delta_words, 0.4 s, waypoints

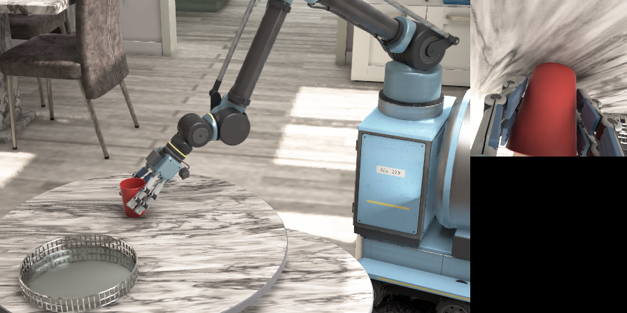R -288 946 1768, -67 68 -30, 41 0 -91, 63. Camera 1459, 0 42 91, 100 1 0

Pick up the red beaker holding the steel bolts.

R left 1 up 51 tipaway 0 close 2
